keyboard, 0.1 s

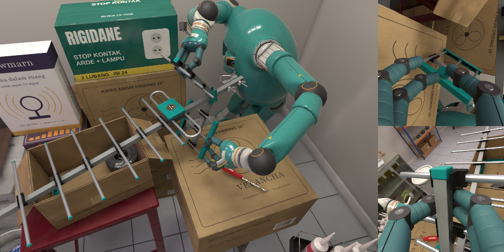R -16 450 649, -34 45 -83, -78 36 51, 0, tips 0 0 141, 12 1 144, -12 1 144. L 67 676 522, -54 58 61, -26 -81 53, 19, tips 0 16 147, 12 -33 147, -12 -8 143. Camera 865, 0 73 68, 100 0 0

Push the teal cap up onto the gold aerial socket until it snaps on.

R> index 0 -1 0 L> a2 r1 w1 i4 q2 j1 x15
